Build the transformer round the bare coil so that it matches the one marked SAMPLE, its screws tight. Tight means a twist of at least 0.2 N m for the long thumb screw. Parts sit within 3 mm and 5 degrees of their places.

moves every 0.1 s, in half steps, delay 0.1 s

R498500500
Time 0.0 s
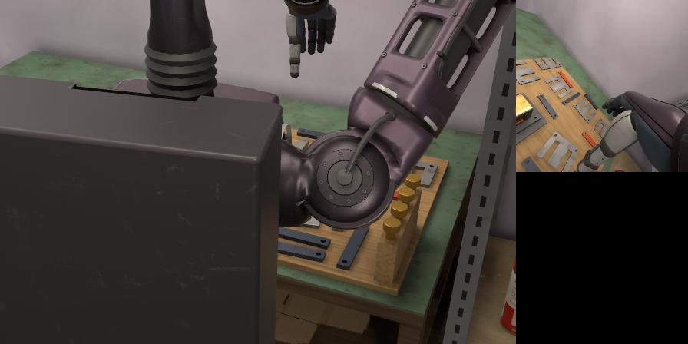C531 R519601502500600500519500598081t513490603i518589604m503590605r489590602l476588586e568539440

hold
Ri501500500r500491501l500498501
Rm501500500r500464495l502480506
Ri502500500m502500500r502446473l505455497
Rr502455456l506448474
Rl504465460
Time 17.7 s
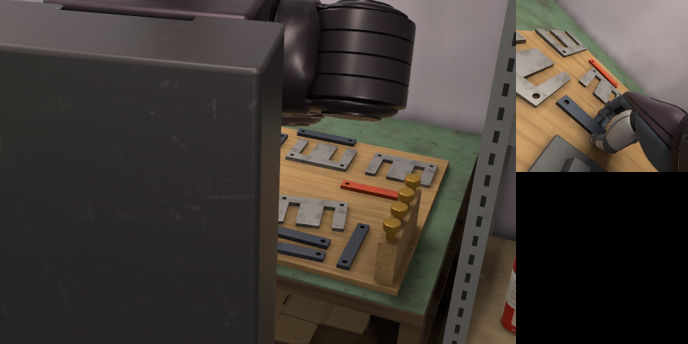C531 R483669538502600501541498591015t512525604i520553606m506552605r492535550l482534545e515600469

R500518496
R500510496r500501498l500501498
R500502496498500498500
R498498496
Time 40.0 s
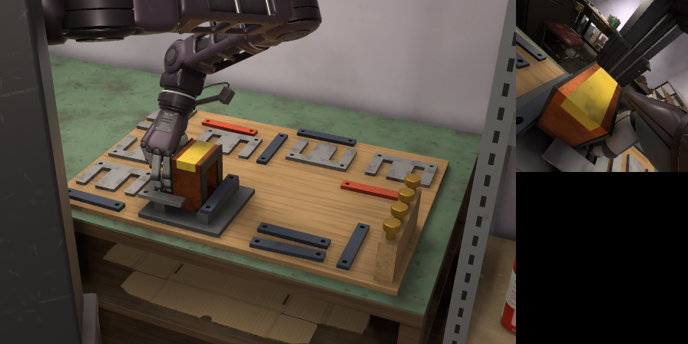C531 R467661513501600500463500407038t513513605i521563605m506563605r492536547l482535543e513581500

Rt500495500i499509500m499507500r500499503l500499503
Rt500499500i499507500r500498506l501498505
Rt500502500i499501500l500499503
Rt500504500i500497500m499499500r500499505l500499504
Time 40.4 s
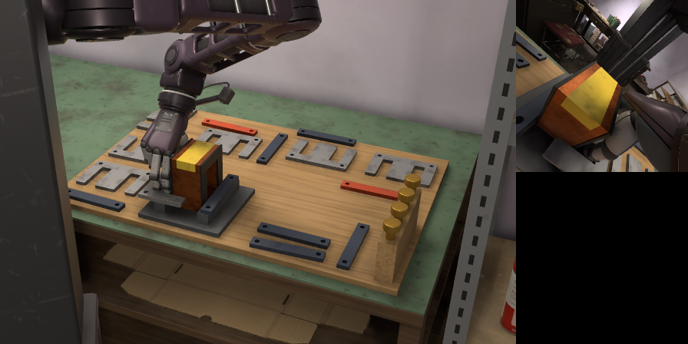C531 R468661513501600500463500407051t513507605i520572605m506569605r492534552l482533547e513581500

R498496498t500511499i500493500m499495499r500500501l500500501
R498484500500502500500t501518497i500490499m499491498r500500498l500500499
R494476506t500499500i500499500m500501500r500500501l500500501
R479480525t500493500e483486523
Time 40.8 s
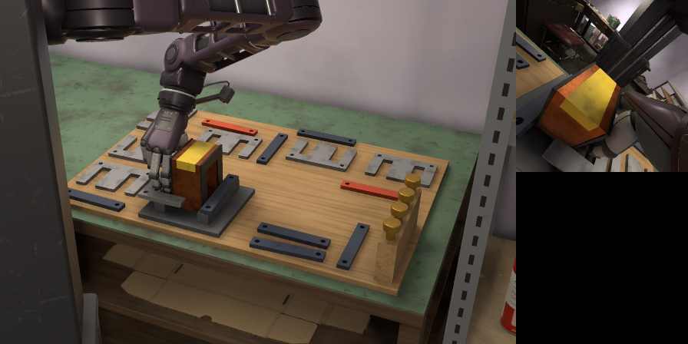C531 R467659514501600500463500407032t513520603i520564605m505563604r492534553l482533548e514579500

R463490548t499489501r500500502e459482546
R455496558500500500500m500502501r500500501e447490551
R453504549e450502541
R470518528e465514524
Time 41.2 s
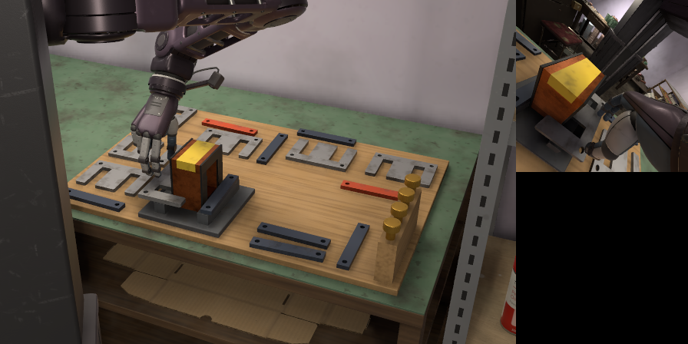C531 R460658523500600500462500407046t513510604i520568605m505569605r492534555l482533550e504578509

R492528508e484516507
R517520491
R533508482
R539500480
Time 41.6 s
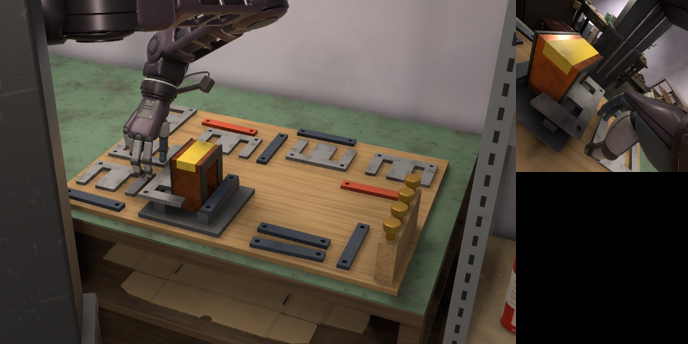C531 R460662525500600500462500407046t513510604i520568605m505569605r492534555l482533550e504580509

R537498482
R527498488
R517500491i501501500
hold
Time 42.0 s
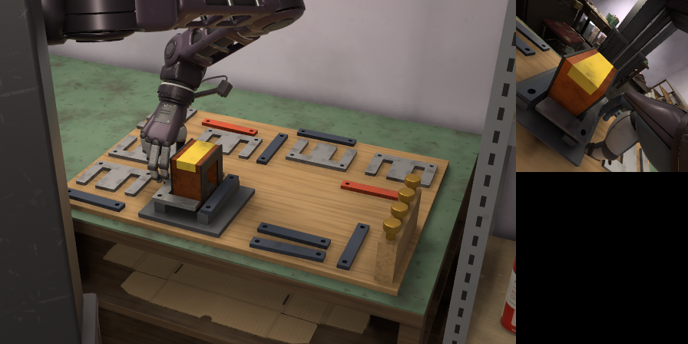C531 R467662522500600500462500407046t513510604i519568605m505569605r492534555l482533550e508579506

R500498498
R490494501i501501500
R482490505i502501500
R473476508i501501500
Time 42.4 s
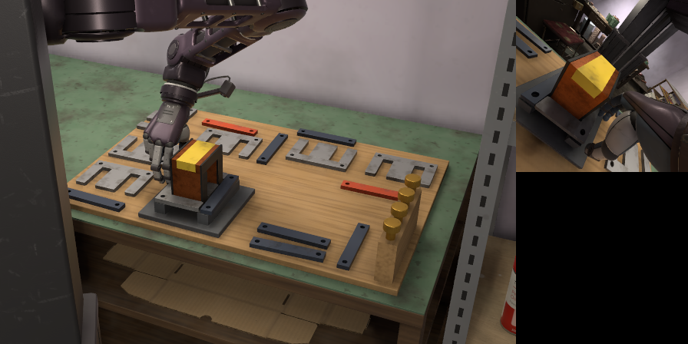C531 R467662522500600500462500407047t513510604i520568605m505569605r492534555l482533550e508579506

R473468510e489478515
R484476507i499500500
hold
R498498498
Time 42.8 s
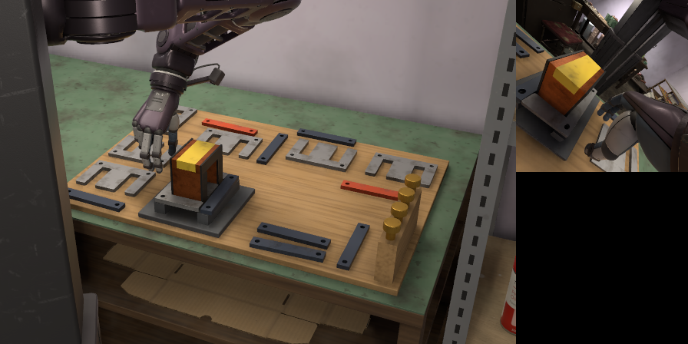C531 R462657524500600500462500407047t513509604i520569605m505569605r492534555l482533550e506576508

hold
hold
hold
hold
R486500493t500505500i500495500m500495500
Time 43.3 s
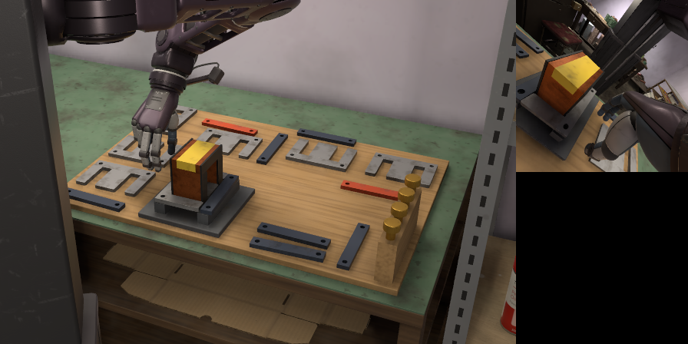C531 R462657524500600500462500407047t512509604i520569605m505569605r492534555l482533550e506576508

R471502488
R449504481500500502500t500505500i500495500m500495500
R429506476500502502500t500504500i500495500m500495500
R410508471t500504500i500495500m500495500e458512526
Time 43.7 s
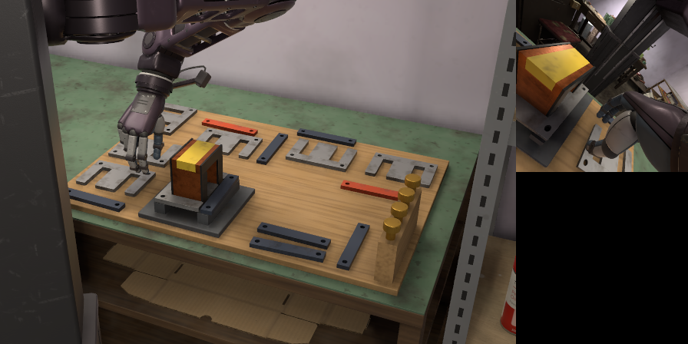C531 R452658520500600500462500407036t513515604i520563605m505563605r492534555l482533550e502578511

R398510466t500504500e446512531
R404508466t500502500e446514527
R420508469t501510498i500495499m500495498r500500499l501500499e455516519
R441506477t500502500i500498500m500498500r499500500l501500500e465512514
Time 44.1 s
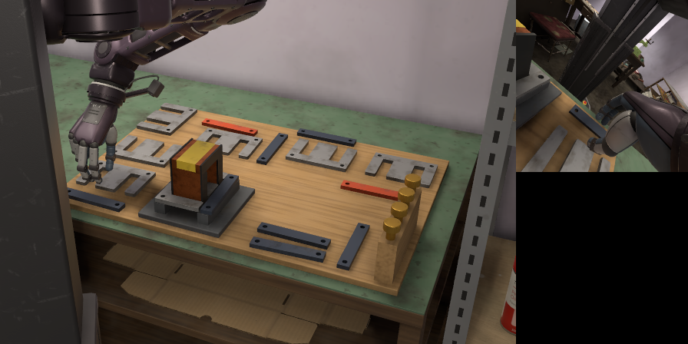C531 R433660514500600500462500408027t513519604i520559605m505559605r492534555l482533550e491581517

R461502486i500501500m500501500e477506509
R480500493t499496501r500500501l500500501
hold
Rt500499500
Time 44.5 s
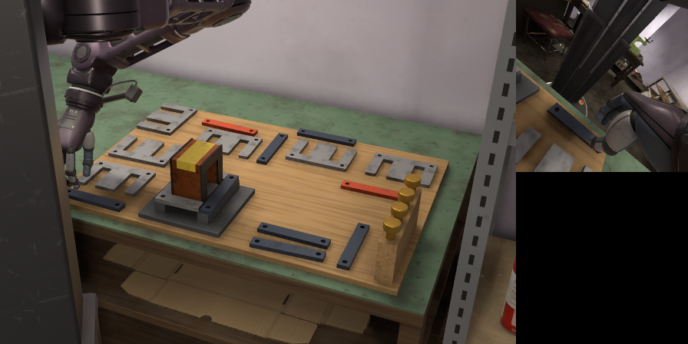C531 R428660512499600500462500408028t513519604i520560605m505560605r492534556l482533550e487582518

hold
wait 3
R500510500502502502500
R500522500
R500534498
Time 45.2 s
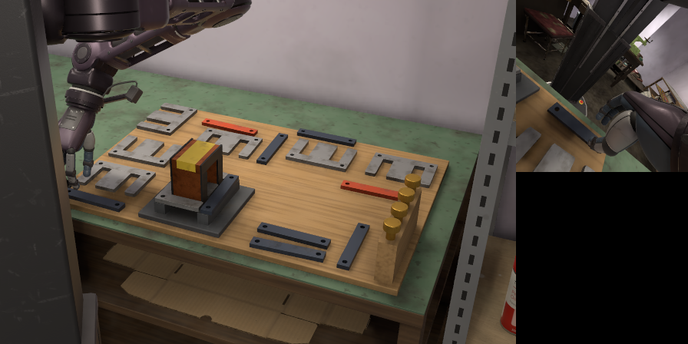C531 R428662512498600500461500408028t513519604i520560605m505560605r492534556l482533550e487583517

R500538498500500502500
R498530498
R498516500
hold
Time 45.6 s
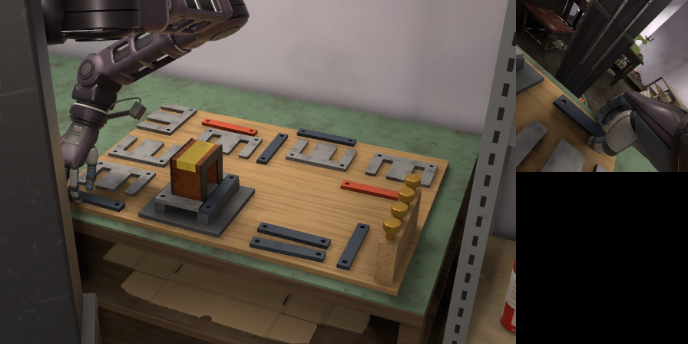C531 R428669512497600500461499408028t513519604i520560605m505560605r492534556l482533550e486588517

R500502498
hold
hold
Rt500504500i500495500m500495500
hold
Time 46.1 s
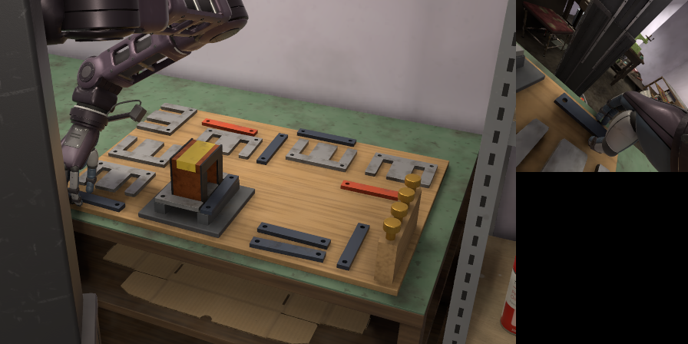C531 R428669512497600500461499408027t512520604i520560605m505559605r492534556l482533550e486588516

R498502498i500499500m500495500
Rt500505500i500500499m500495500
Rt500505500m500495500
Rm500499500
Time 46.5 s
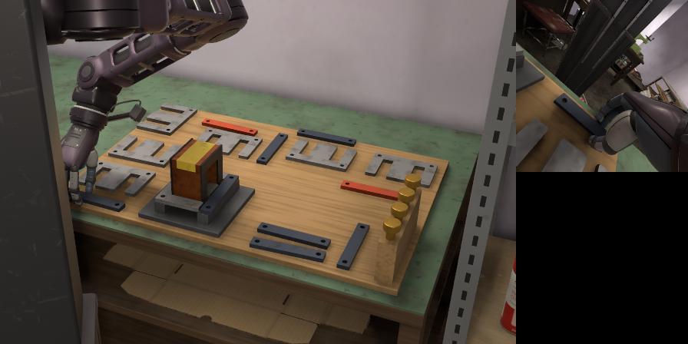C531 R428669512497600500461499408022t513522605i520559605m505553606r492534556l482533550e486587517

Rt500506500m500501500
Rt500503499m500498499
Rt500505499i500499500m500496499r500500498l500500499
Rl500500498
Rr500500497
Rl500500498
hold
Rr500501499
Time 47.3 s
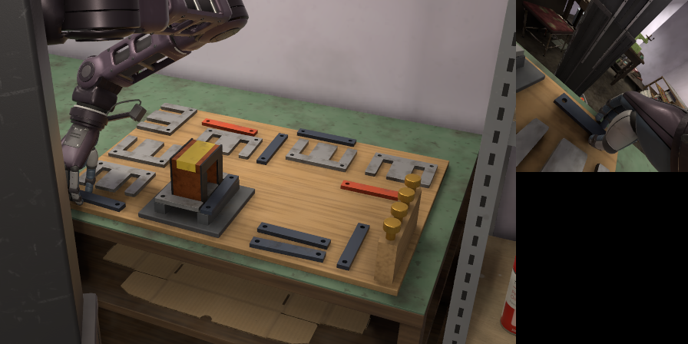C531 R428669512498600501461500408020t513522605i520558605m505552605r492534552l482533547e486587517

hold
R498504498t501508498i500499500m500497499
R498512498t501515496i499495499m500494497r500500499l501501499
R498518498t502522492i499492498m500490495r500500498l501501498
R498520496t502523492i499492498m499488495
Rr500500498l500500498
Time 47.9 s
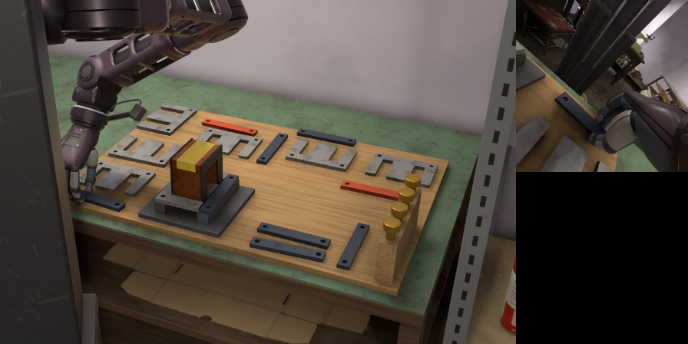C531 R428669513498600502461501408015t514524604i519553604m506551605r492534551l482534546e486588517

Rr500500498l500500498
hold
R498518492r500501498
R498510494l500501499
R498502494
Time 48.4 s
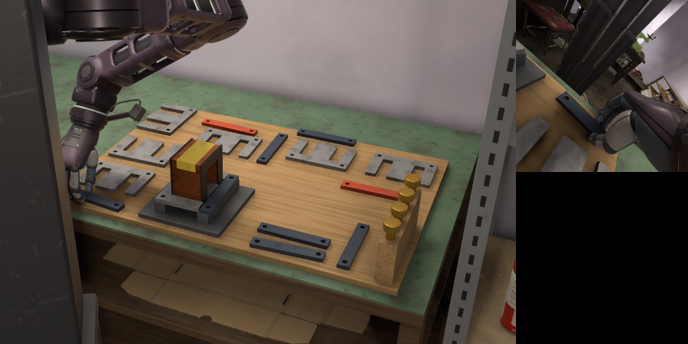C531 R428669513498600502461501408015t513524604i519553604m504551605r492535548l482534544e486588517

R498496494e504494500
R498492494i499496499r499501499e502490502
R498486496
R502482498500502500500t500520493i499493498m500488494
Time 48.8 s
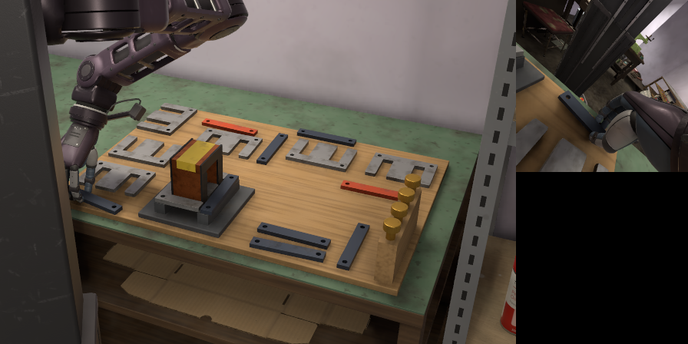C531 R428668512497600500461499408015t515526604i519554604m504551606r491536547l482535543e486586517

R510476507500510500500
R521470513500520498500
R539464524500536496500
R554462531498548496500t501514494i500497499m500492496
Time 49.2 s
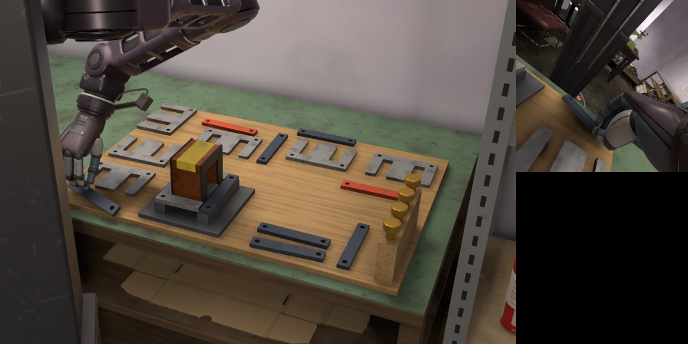C531 R433661515499600501447500415000t514540600i518549603m504542601r491536547l482535543e494582515

R566464540498558498500t501507497i500497499m500496499
R572466544500564500500t498491505i501502502m501503504r500498508l500498507e577468452
R546478529500544500500t498491505m501503504
R516492509t498493505i501501502m501501504
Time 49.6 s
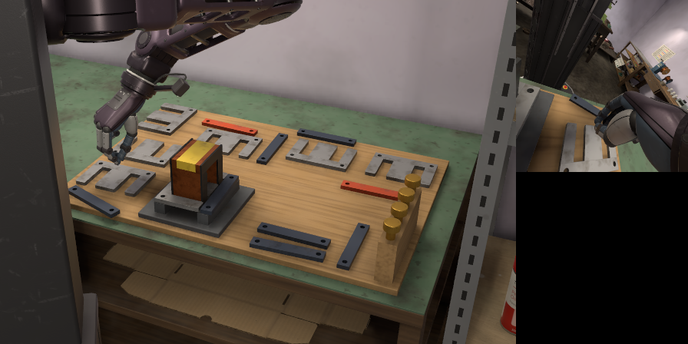C531 R446655524500600500419500442000t514537602i519550604m505543604r491534553l482533548e508576506

Rt499499502i501498501
R496500500500500500500t499503500i500497500
Rt500503500i500495500l501500500
Ri500495500m500499499
